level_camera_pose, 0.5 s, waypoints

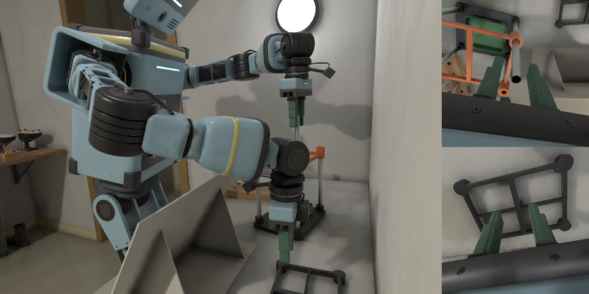R 120 337 530, 0 100 0, 38 0 92, 36. L 211 94 778, -1 100 -1, -63 -1 -78, 34. Base. Camera 1176, -1 19 98, 100 6 0
R530584382500600500538500592036 L553523445499600499437499422034 B500500500

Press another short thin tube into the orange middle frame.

L552514446499600499437498422034
